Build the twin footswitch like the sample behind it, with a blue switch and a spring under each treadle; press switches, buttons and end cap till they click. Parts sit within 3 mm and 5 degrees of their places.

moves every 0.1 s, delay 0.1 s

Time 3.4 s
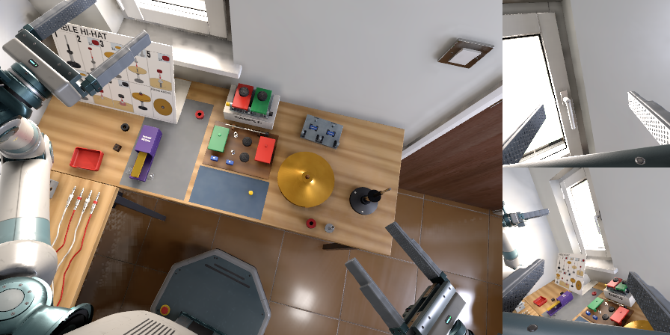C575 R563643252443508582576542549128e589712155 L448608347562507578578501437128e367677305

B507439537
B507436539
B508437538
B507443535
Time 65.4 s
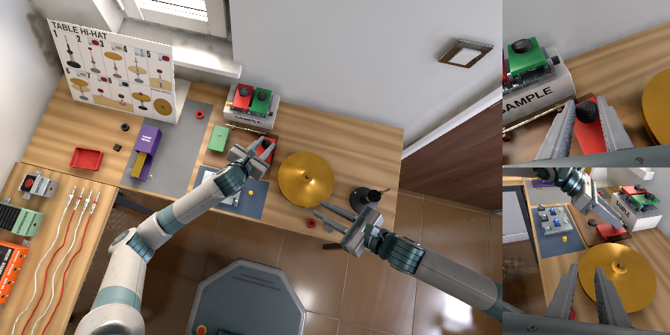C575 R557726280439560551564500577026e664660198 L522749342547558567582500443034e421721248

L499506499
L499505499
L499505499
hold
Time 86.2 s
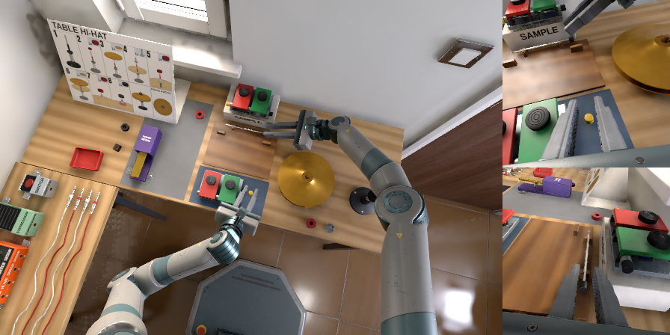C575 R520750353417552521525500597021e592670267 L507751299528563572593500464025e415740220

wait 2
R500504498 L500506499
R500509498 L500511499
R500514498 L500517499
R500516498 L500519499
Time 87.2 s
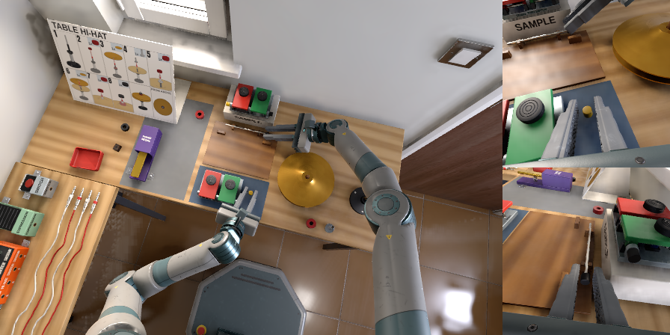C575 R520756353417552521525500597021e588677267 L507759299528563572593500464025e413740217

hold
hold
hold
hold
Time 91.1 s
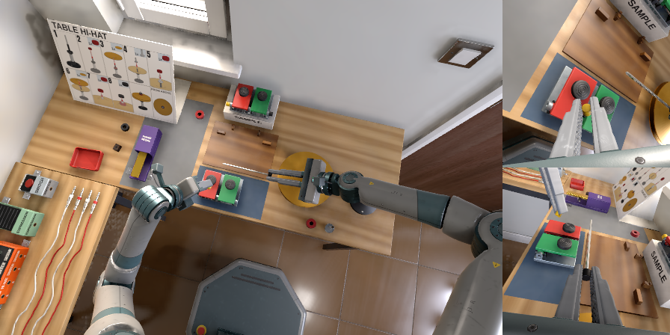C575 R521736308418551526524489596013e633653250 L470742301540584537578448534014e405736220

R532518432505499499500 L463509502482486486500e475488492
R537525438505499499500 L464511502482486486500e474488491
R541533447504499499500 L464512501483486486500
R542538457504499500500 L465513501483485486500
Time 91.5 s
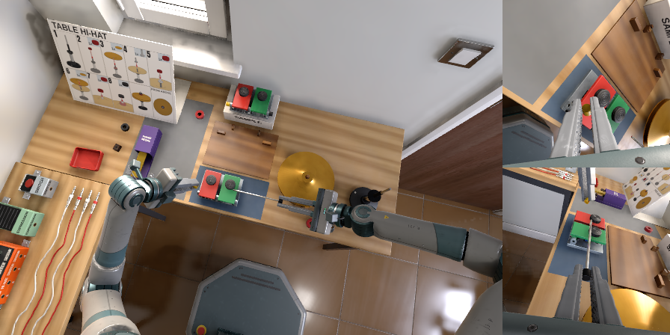C575 R531743285419551529524483596013e647660235 L458745302549583526561446558014e398733218

R531539474 L466515501483486486500
R517537490502500500500 L467517501482486486500
R499527501 L469521501482486486500
R487515505 L473523500483486486500
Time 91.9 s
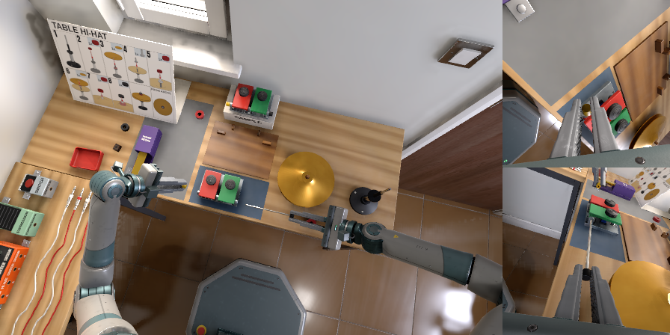C575 R540754277419550530523480595013e654670220 L447750303558579518543451576014e394731214

R486505504 L486522498484487487500e510507495
L500518495487489489500
L513511494490492493500
R499499499501500500500 L518505494494495496500
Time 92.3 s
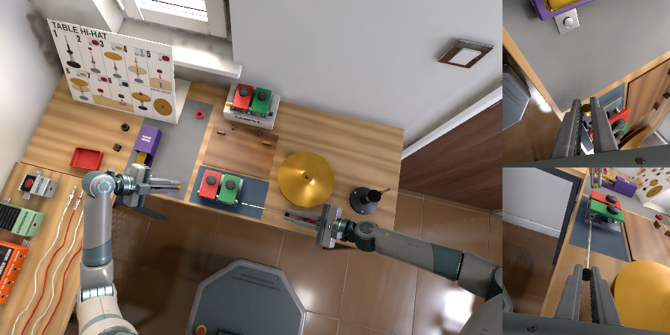C575 R537757279419551530523480595013e651674222 L443757302566573514526460588014e395733212

L515501495
L509499497
hold
hold
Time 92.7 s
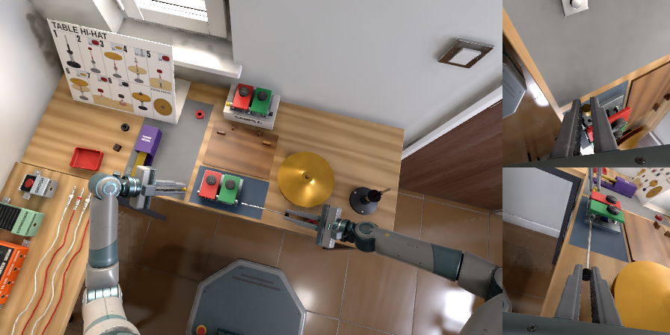C575 R537757279419550531523479595013e651674222 L447758301568572513522463590014e398735211

hold
hold
hold
R500500500
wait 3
R498499500
R495499500
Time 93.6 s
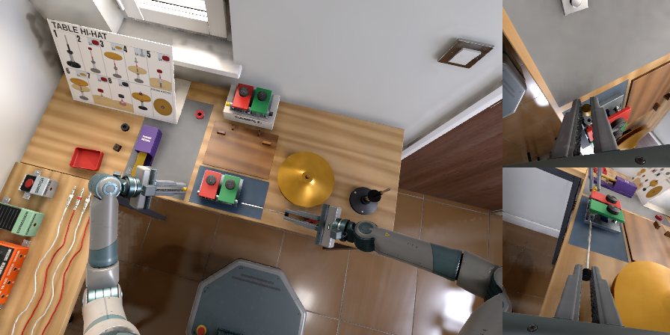C575 R536757279419550531523479595013e651675223 L448758301568572513522463590014e399735211

R492499501
R491499501
R492499501
R493499501
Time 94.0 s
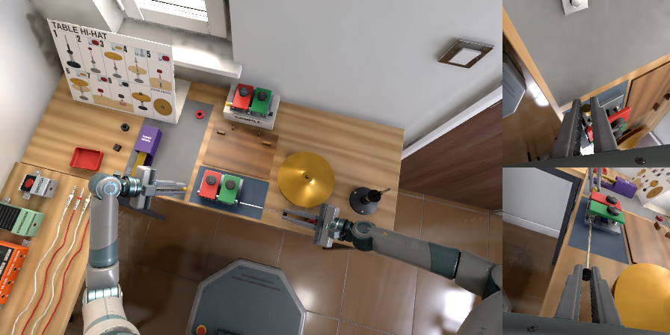C575 R535757279419550531523479595013e650675224 L448758301568572513522463590014e399735211

R493499501
R494499501
R495499500
R497499500
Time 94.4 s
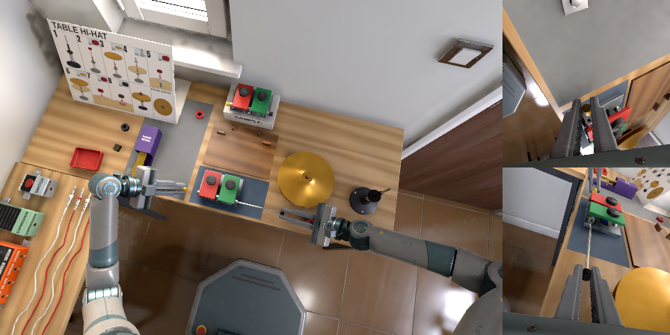C575 R532757280419550531523479595013e649675225 L448758301568572513522463590014e399735211

hold
R499499499
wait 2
R496499500 L501500499
R491499501 L502500499
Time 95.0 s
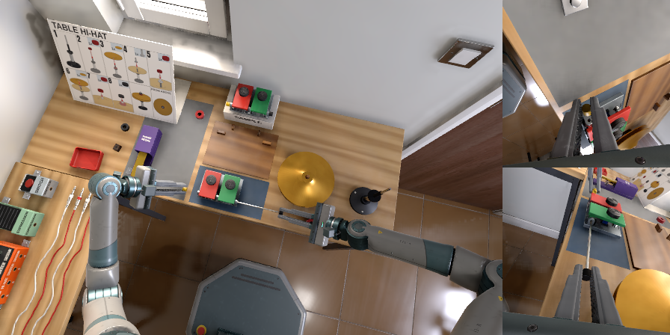C575 R532757280419550531523479595013e648676226 L448758301568572513522463590014e399735211

R480499504 L504501498
R471499506 L506501498
R463499508 L507501498
R460499509 L508500498
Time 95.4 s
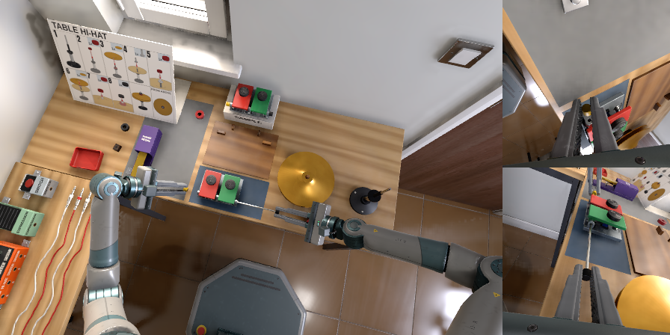C575 R527757281419550531523479595013e645677229 L448758301568572513522463590014e399735211

R459499509 L508500497
R459499509 L508500497
R459499508 L507500497
R459499509e468509524 L506499498500500499500
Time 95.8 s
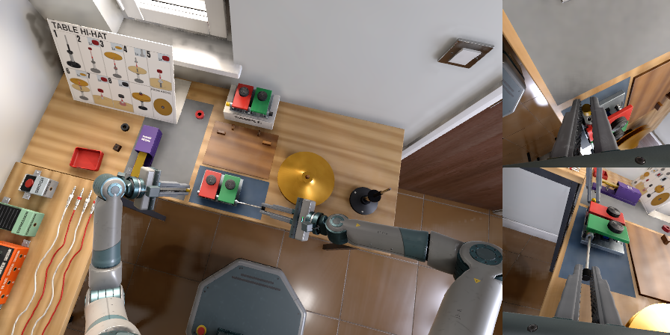C575 R515757284419550530523479595013e637679238 L451759300568572513522463590014e400736211

R459498509e468509523 L505499498
R460498508e468508522
R467498507e473506518
R476498504e480504513
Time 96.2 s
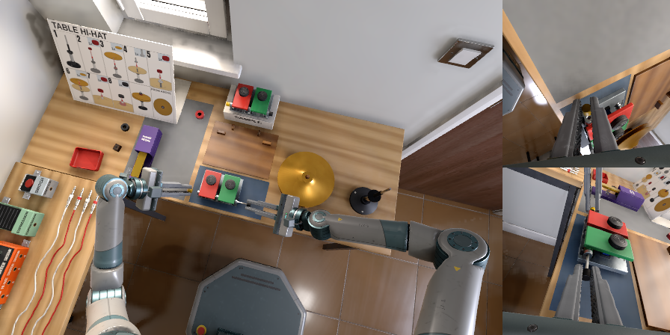C575 R502757287419551531523479595013e628682245 L452759300568572513522463590014e401736211

R486499502e488503507
R493499501e493502504
R497499500e497501502
Re498501501
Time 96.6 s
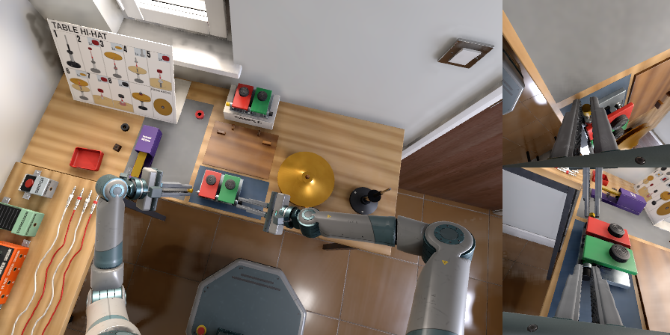C575 R496757289419551531523479595013e622683248 L452759300568572513522463590014e401736210

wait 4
L501499499
L502499499
hold
hold
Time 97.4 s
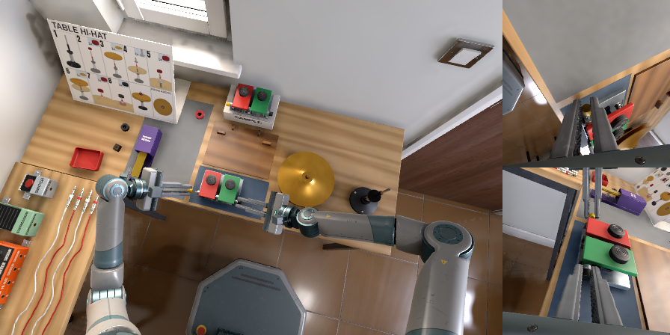C575 R496757289419550531523479595013e622683249 L452759300568572513522463590014e401736210

hold
hold
L503498498
L506498498
R500499499 L507498497
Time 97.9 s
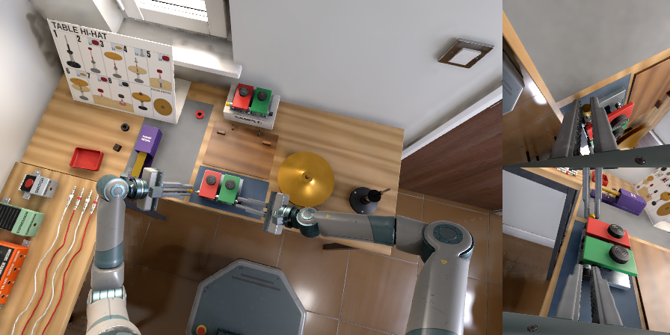C575 R496757289419550531523479595013e622683249 L453759300568572513522463590014e401736210

L508499497
L508499497
L508499497e507503502
L507499497
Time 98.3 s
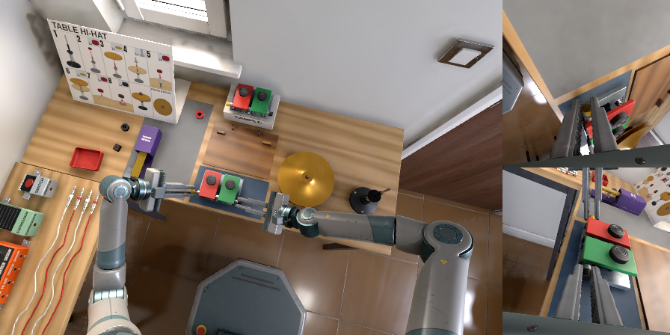C575 R495757289419550531523479595013e622683249 L455759299568572513522463590014e402737210

L507499498
hold
hold
hold
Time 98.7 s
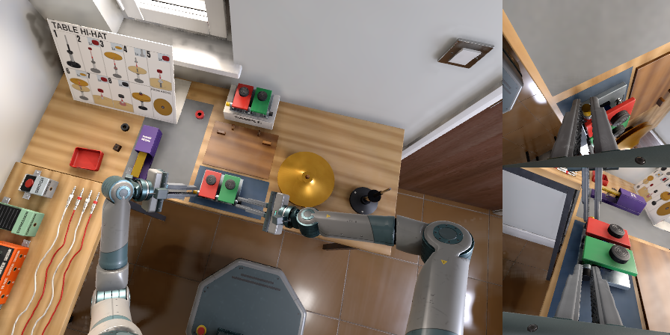C575 R496757289419551531523479595013e622683249 L457759299568572513522463590014e404738210

R500499499500500500500
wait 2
R495499500 L506498498
R491499501 L509498497
R487499502 L514498496
R484498503 L517499495500501499500
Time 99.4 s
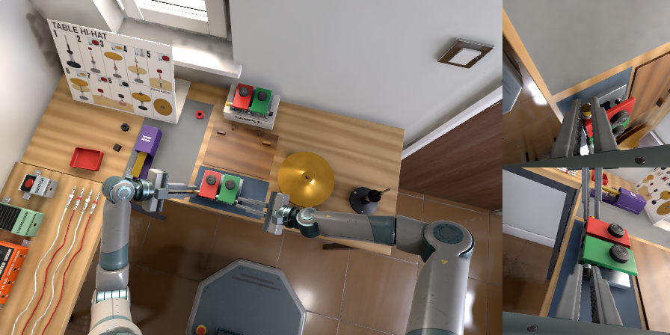C575 R496757289420551531523479595013e622682249 L457758299567573514522463590014e404738210

R483498503 L517500495
R485498502
R491498501 L510500496
R497498500 L504500498
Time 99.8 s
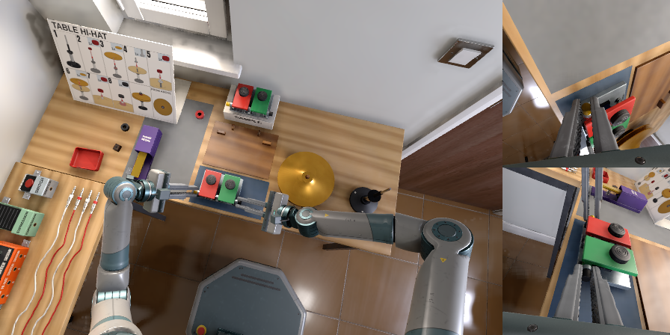C575 R495757289421552531523479595013e621681251 L458758299566574515522463590014e404738210

R500498499 L500500499
R503498498 L497500499
hold
hold
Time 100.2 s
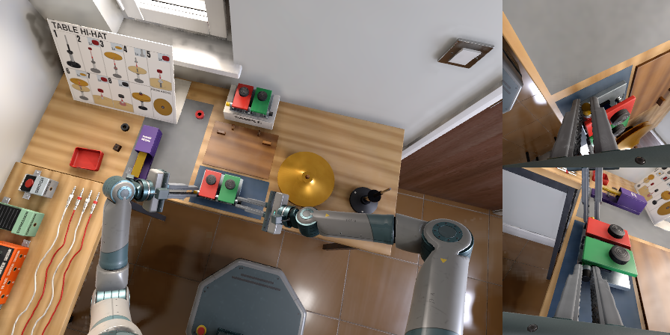C575 R495757289420551531523479595013e621682250 L458759299568572513522463590014e403738210

hold
hold
R504500498500500500510 L497499500500500501510
L497499500500500501509
hold
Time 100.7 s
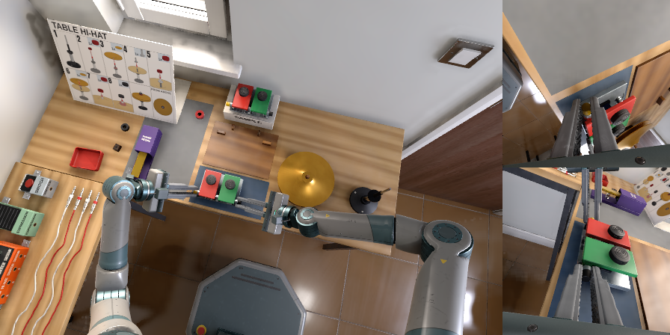C575 R495757289419551531523479595023e622682249 L457759299568572513522463590023e403737210

R501499499
R504493498 L497492498e501499503
R511483495 L491481497e495497505
R519470492 L485467496e478487507
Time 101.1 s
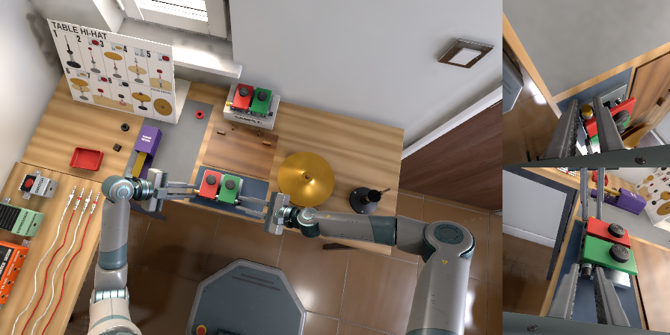C575 R496757289419551531523479595023e623682249 L457758299568572513523463590023e403737210

R525459489 L481454495e463479509
R527455490 L481450494
R523457490 L483453495e465477511
R517467492 L487464496e473480509
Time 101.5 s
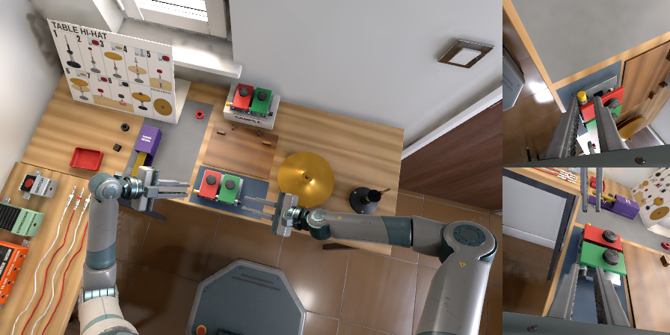C575 R502747286420551531523479595023e630673247 L451747298568572513522463590023e395733212

R510479495 L493477497e482486506
R505490497 L497489498
hold
hold
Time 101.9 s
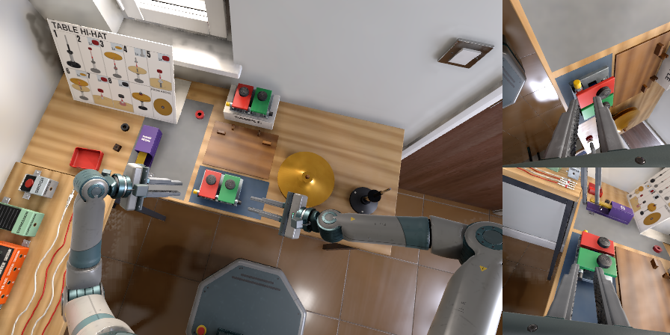C575 R507739285419551531523479595023e634665246 L448738297568572513523463590023e388728214

hold
hold
hold
hold
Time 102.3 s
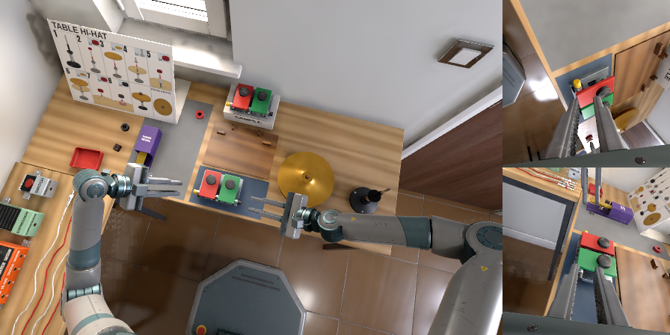C575 R507738285419551531523479595023e634665246 L448738297568572513523463590023e388727214

hold
hold
hold
hold
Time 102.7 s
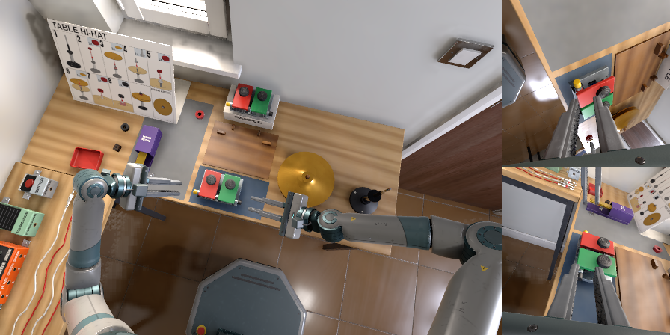C575 R507738285419551531523479595023e634665246 L448738297568572513523463590023e388727214

done
